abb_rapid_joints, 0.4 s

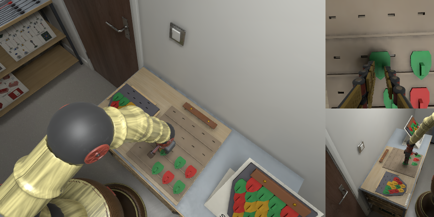R joints 9 14 39 103 4 21 -13, 511 -66 67, 6 1 -100, 1 -100 -1, 20. Torso joints 254. Base. Camera 284 -223 1042, 36 29 -89, 65 -76 2
MoveAbsJ [8.8,13.5,39.0,103.1,3.9,20.6,-13.1], vmax, fine, tool0;
g_MoveTo 20.0;
Set_torso [254.2];
Set_base [0.0,0.0,0.0];

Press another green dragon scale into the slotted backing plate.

MoveAbsJ [8.8,14.3,39.4,102.7,4.2,19.7,-13.4], vmax, fine, tool0;
